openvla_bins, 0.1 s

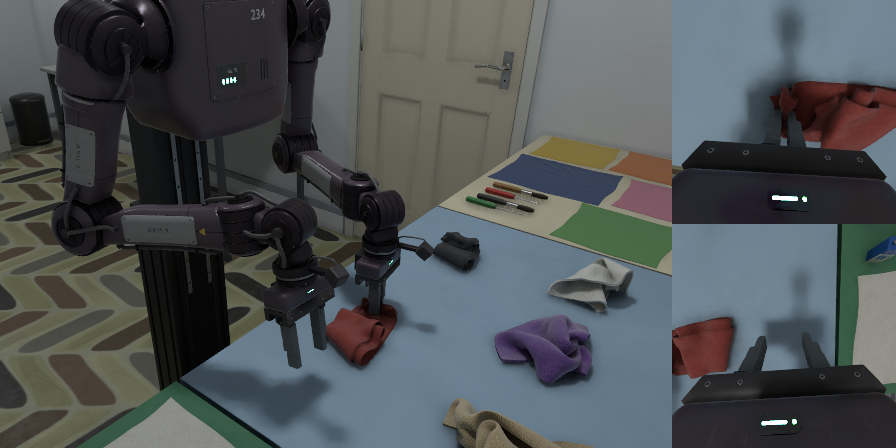R -45 199 862, 11 95 28, -61 29 -74, 51. L 80 163 1088, -2 90 43, -47 36 -80, 7. Base. Camera 1425, 2 -90 -45

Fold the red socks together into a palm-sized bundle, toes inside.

128 128 128 128 128 128 117 127 122 123 133 129 126 16 128 128 128
